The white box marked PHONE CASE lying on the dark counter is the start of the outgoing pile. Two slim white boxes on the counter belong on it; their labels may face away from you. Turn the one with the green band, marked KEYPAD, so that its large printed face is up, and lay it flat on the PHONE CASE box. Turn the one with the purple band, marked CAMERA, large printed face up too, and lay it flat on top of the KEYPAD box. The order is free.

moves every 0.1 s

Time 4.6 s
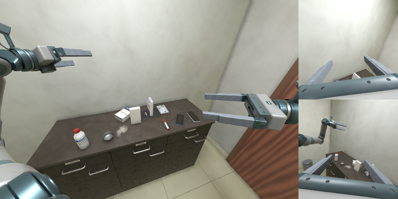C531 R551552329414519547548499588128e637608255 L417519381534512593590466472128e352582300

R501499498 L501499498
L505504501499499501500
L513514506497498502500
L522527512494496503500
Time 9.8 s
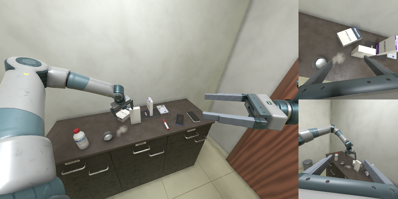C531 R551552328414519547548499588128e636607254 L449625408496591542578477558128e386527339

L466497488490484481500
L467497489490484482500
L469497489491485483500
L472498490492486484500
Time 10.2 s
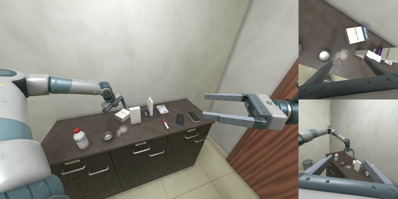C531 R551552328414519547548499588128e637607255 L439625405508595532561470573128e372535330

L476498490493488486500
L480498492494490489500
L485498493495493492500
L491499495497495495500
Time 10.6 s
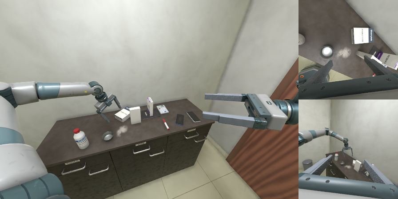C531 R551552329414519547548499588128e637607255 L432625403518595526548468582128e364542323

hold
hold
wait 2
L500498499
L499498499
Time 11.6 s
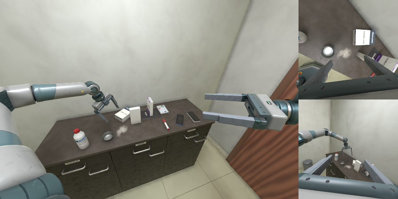C531 R551552329414519547548499588128e637607255 L428624403520595526542468585128e362544320

L483494503500493497500
L480494504500492497500e493504491
L478494504500491496500e494504492
L476495504500490496500e492505489
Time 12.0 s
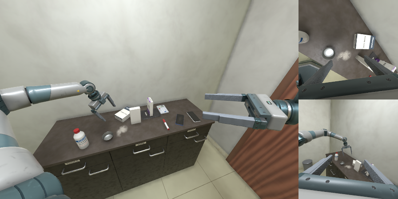C531 R551552329414519547548499588128e637607255 L423623405521594527535467588128e359547317

L475495504500489495500e492507489
L474496504499488494500e491511488
L473498504499487493500e491515487
L474499503498487492500e492516488
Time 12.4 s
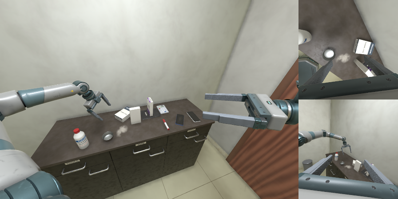C531 R551552329414519547548499588128e637607255 L413622407524592529519466592128e356551313

L476501503498487491500e494519490
L479503503498487491500e494520492
L483505503497487490500e496520492
Re500501501 L486507503497488489500e497523494
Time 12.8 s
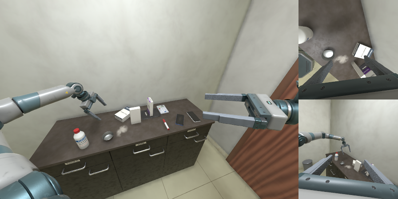C531 R551552329414519547548499588128e637607255 L407623408529591531504467594128e353559309

L491509503497488488500e499524497
L495510504496489488500e501528498
L501511504496490488500e503526501
L506511505496491488500e506528505
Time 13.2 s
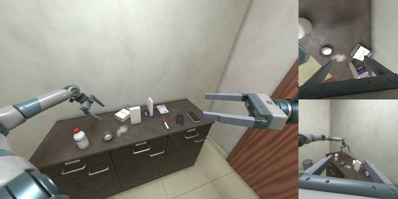C531 R551552329414519547548499588128e637607255 L405627410538587531486472595128e353568308

L511512506496492487500e508530507
L516511507495493487500e511531510
L521510509495494487500e513530512
L525508510495495488500e516530516
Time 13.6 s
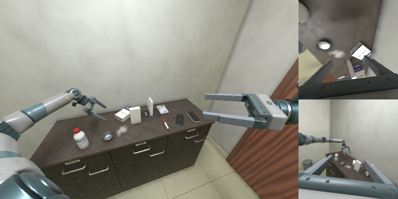C531 R551552329414519547548499588128e637607255 L410631413547583529475480595128e356577310

L529506510496497488500e517528517
L532505511496498489500e519526519
L533502511496498490500e520523520
L535500512496499490500e521519521
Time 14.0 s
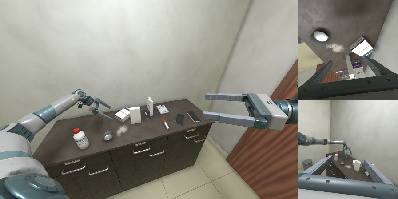C531 R551552329414519547548499588128e637607255 L419633417556578527471489595128e361584315

L535498511497499491500e521517522
L535496511497500492500e521514521
L533495510497500493500e521513520
L532494509498501494500e520510520
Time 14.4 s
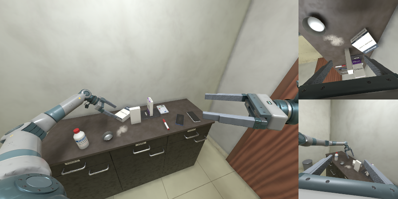C531 R551552328414519547548499588128e637607254 L430632421563574524470495595128e367589321

L530493508498501494500e519508518
L527493507498501495500e517505517
L524493506498501496500
L520493505499501497500
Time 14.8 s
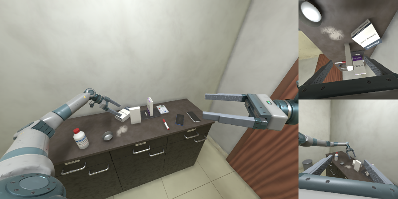C531 R551552328414519547548499588128e637607254 L438631424567571521471499596128e372590326

L516493504
L513494502500500498500
L508496501
L505497500500500499500
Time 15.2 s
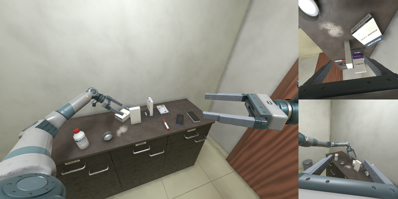C531 R551552328414519547548499588128e637607254 L442629425569570521471500596128e374591328

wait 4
L500498498
hold
L500497497
hold
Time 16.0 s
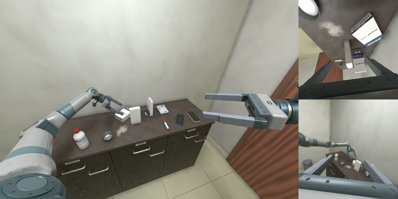C531 R551552328414519547548499588128e637607254 L442629425569570520472500596128e375591329

hold
hold
hold
L511509502500500500460
L522520505500500500460
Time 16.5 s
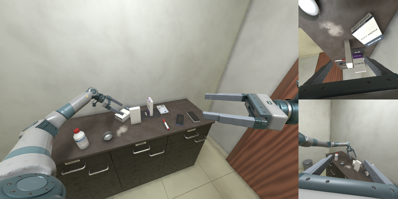C531 R551552328414519547548499588128e637607254 L442629425569570521472500596128e375591329

L532530507500500500460
L536533508
L536533508
L534531508
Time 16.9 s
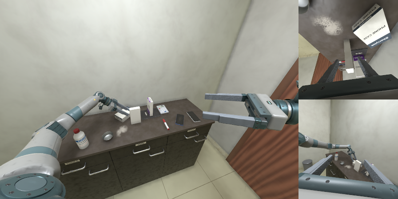C531 R551552328414519547548499588128e637607254 L453639428569570520472500596076e382598332

L531528507
L528525506
L524522506
L521519504
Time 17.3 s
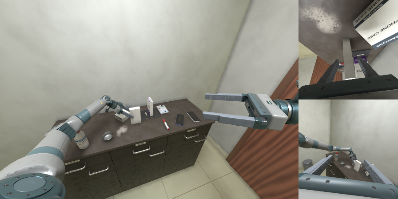C531 R551552328414519547548499588128e637607254 L462648430569569520472500596076e389603335

L517516504
L514512503
L511509502
L508506501
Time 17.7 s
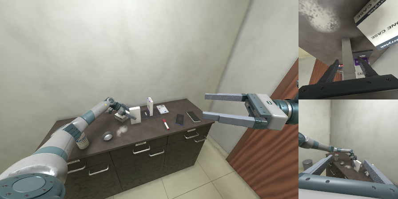C531 R551552328414519547548499588128e637607254 L466653432569569520472500596076e393605336

hold
L503501499
hold
L501499498500500500460
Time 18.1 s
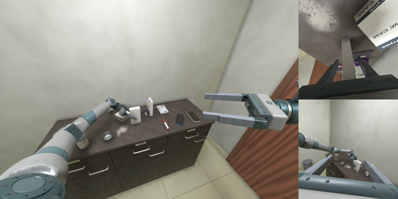C531 R551552328414519547548499588128e637607254 L468654432569570520472500596076e395606337

L500499498500500500460
L500498498500500500469
hold
L500498499
hold
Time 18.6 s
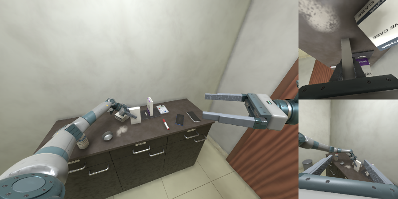C531 R551552328414519547548499588128e637607254 L468655432569570520472500596033e394606337

L501498499500500500496
hold
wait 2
L501488491500498500500
L503478482500497500500
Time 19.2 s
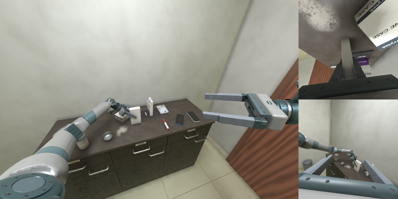C531 R551552328414519547548499588128e637607254 L468654432569570520471500596032e394606337

L506473465501495500500
L509475449500493500500
L512484438500493499500
L513492434500493499500
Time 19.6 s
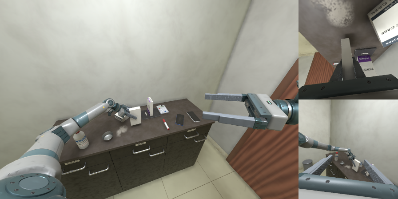C531 R551552328414519547548499588128e637607254 L470647419566570526464499593032e381602329

L513502439499494499500
L511509446499494499500
L509515458499495499500
L507517468500496499500
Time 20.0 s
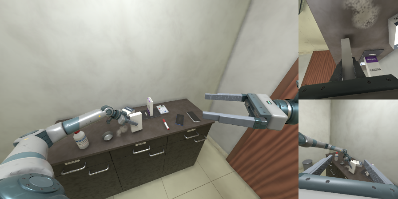C531 R551552329414519547548499588128e637607255 L473649402565570531457500590032e370599320

L504516480
L502514488
L501509494
hold
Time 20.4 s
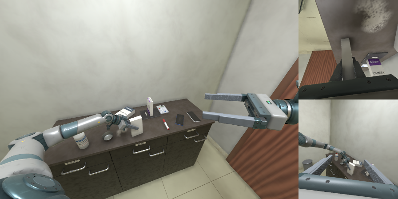C531 R551552329414519547548499588128e637607255 L474654398565569532456500590032e369600317

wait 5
L501500499
hold
hold
L501500499500499500540
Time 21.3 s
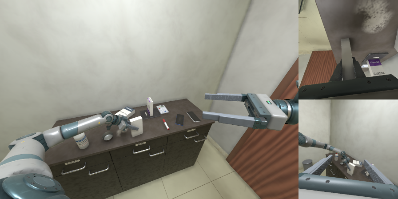C531 R551552329414519547548499588128e637607255 L474655397565569532456500590032e369600318

L500500499500499500540
L501499499500500500540
L500498499500500500540
L500498499500500500540
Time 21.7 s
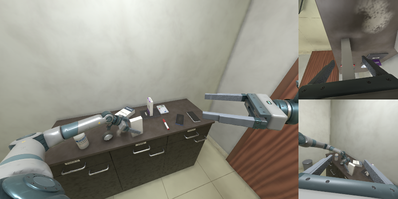C531 R551552329414519547548499588128e637607255 L474655397564570532455500589121e369600317

L500498499500500500517
hold
hold
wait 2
L501499498500505501500
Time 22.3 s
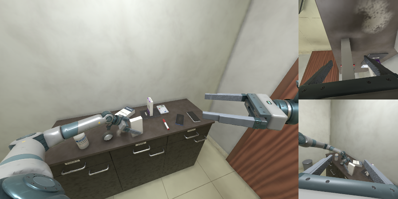C531 R551552329414519547548499588128e637607255 L474655397564570532455500589128e369600318

L500499498500511501500
L500500498499517502500
L500499498499521503500
L501498498499523503500
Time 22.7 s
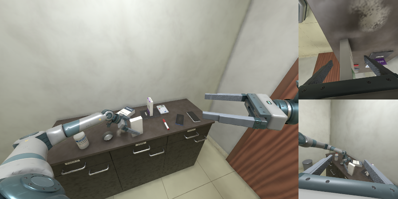C531 R551552329414519547548499588128e637607255 L474655397567571522469500595128e371601320

L502498497500525503500
L501499497500525503500
L501499497500526503500
L501499497500525504500
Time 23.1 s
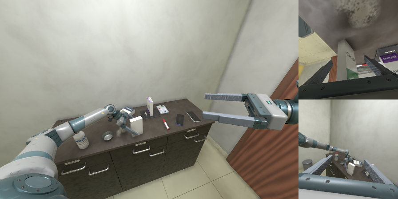C531 R551552329414519547548499588128e637607255 L474655397568573503496500600128e378603326

L501498497501525504500
L501498498501525504500
L501499498501525504500
L501498498501525504500
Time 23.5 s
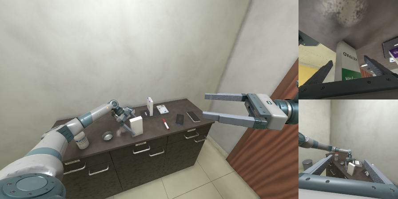C531 R551552328414519547548499588128e637607255 L474655397563576485523500597128e388604333

L500499498502525504500
L500499498502525503500
L500499498502525503500
L500499498502524503500
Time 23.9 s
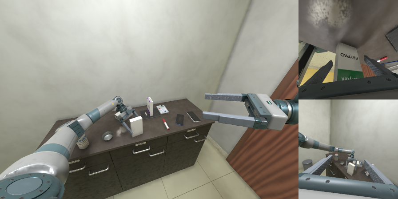C531 R551552328414519547548499588128e637607254 L474655396554578470549500587128e398603341

L500499498502523503500
L500499498502522503500
L500498498502520503500
L500499499503519503500
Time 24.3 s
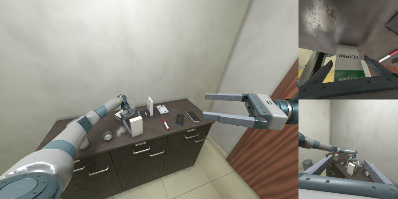C531 R551552328414519547548499588128e637607254 L474656396543580459569500573128e407600347

L500499498503517502500
L500499499502516502500
L500499498502514501500
L501499499502513501500
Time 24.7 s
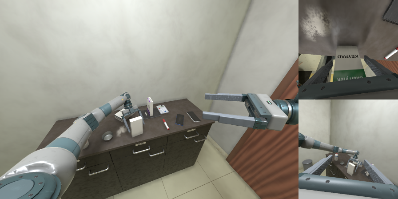C531 R551552328414519547548499588128e637607254 L474656396534582454581500559128e414598350

L500499499502511501500
L501499499501510501500e515491507
L500499498501508501500
L500499499501507501500
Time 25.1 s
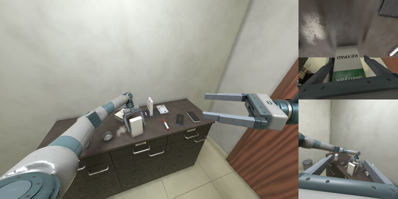C531 R551552328414519547548499588128e637607254 L474656396528583452586500550128e417596352

L500499498501506501500
hold
hold
L500498499
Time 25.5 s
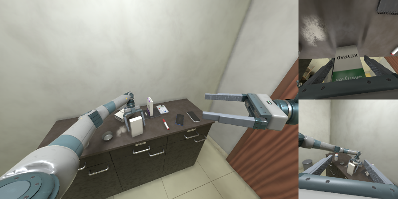C531 R551552328414519547548499588128e637607254 L474656396524584451589500545128e419595353

L500498499500500500464
hold
hold
hold
hold
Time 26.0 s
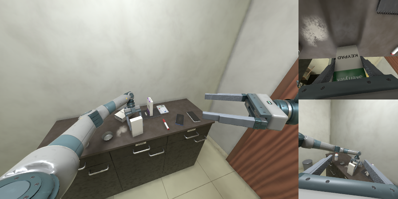C531 R551552328414519547548499588128e637607254 L474656396524584451589500545094e419595353

L500499498501500500497
hold
hold
L500499499500500500500
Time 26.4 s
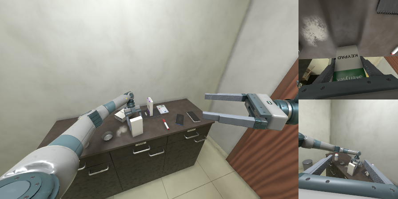C531 R551552328414519547548499588128e637607254 L474656396524584451589500545093e418595353

hold
hold
hold
L499487500502501500500e498490503
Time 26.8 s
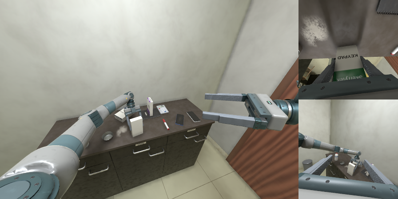C531 R551552328414519547548499588128e637607254 L474656396524584451589500545093e419595353

L498475502504502499500e491480504
L495465507510505499500
L492463511515507499500
L490465516519509498500
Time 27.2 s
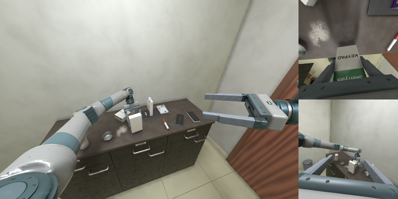C531 R551552328414519547548499588128e637607254 L472646399523588459592495540093e414589353

L487468521521511498500
L484472525522511498500
L483475528522511499500
L481479531522511499500
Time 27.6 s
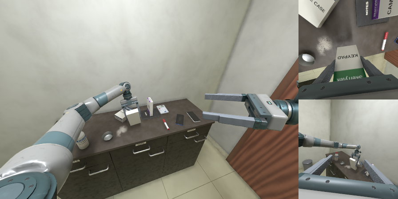C531 R551552328414519547548499588128e637607254 L467638407521595478595485526093e406583352

L480482532523511499500
L479485534523512498500
L479487535523512498500
L479490535523511498500
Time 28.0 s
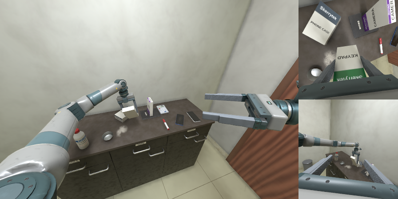C531 R551552328414519547548499588128e637607254 L461634419521598500597479509093e399580350

L479493536523511498500e482502490
L478495536523511498500e482505489
L479498536523511499500
L478499536523511499500
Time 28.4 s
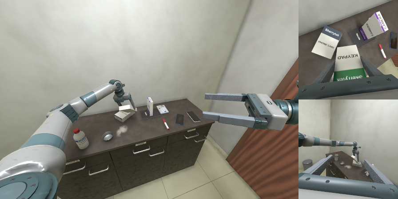C531 R551552328414519547548499588128e637607254 L454633430524595521597477491093e392581346

L479502535523511499500
L479503535523511498500
L480506534523511498500
L481508533523511498500
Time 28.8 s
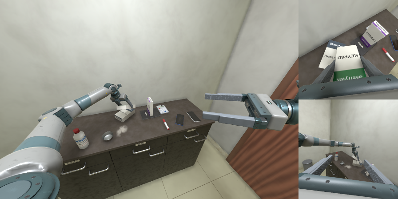C531 R551552328414519547548499588128e637607254 L448634442530587540594479474093e386583342

L482510532524511499500
L482513531524511499500
L483515529524511499500
L485518526523511498500
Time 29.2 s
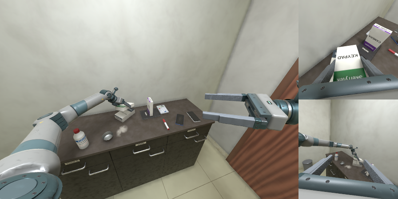C531 R551552328414519547548499588128e637607254 L443639452537574556589487457093e382587337

L487520522522510498500
L489520518520509498500
L491521514518508499500
L493522511515506500500
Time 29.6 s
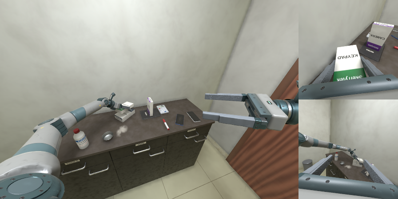C531 R551552328414519547548499588128e637607254 L440646458546561565584495446093e382593334

L495523508512504500500
L496522504
L498519502504501500500
L499512500
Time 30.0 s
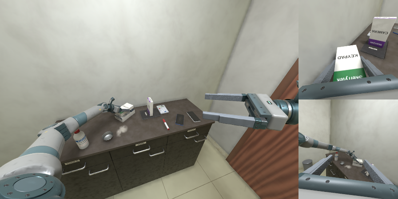C531 R551552328414519547548499588128e637607254 L438653460548555569582499443093e384600333

hold
hold
L500498498
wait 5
L501497498
hold
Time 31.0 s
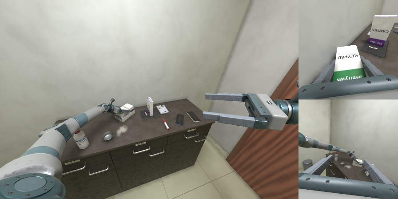C531 R551552328414519547548499588128e637607254 L438654460548555569582500443093e385601333

hold
L500497499
hold
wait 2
L501500498
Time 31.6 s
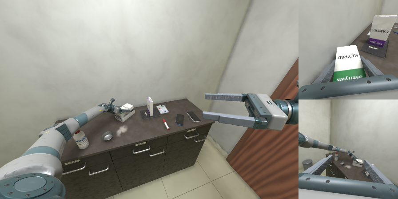C531 R551552328414519547548499588128e637607254 L438654460548555569582500443093e385601333

L501502498
L501504498
L500504498
L500504498
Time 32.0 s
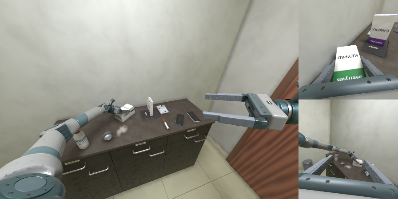C531 R551552328414519547548499588128e637607254 L438656460548555569582500443093e385602333

L500504498
L501504498
L501504498
L501505499
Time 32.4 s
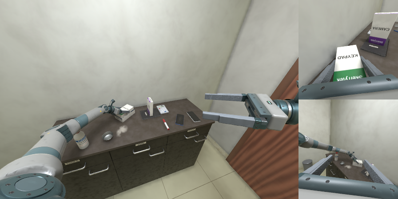C531 R551552328414519547548499588128e637607254 L438657460548555569582500443093e386603333

L501504499
L501498498
hold
hold
